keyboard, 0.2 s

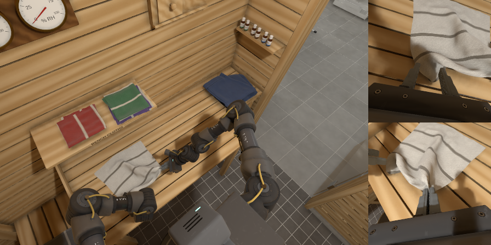R -90 1111 407, -67 74 -7, -10 0 99, 2. L -232 1125 243, -38 81 45, 76 -1 65, 43. Base. Camera 1189, 2 85 53, 100 -2 0

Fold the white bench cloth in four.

R> x1 L> d13 f7 w7 q3
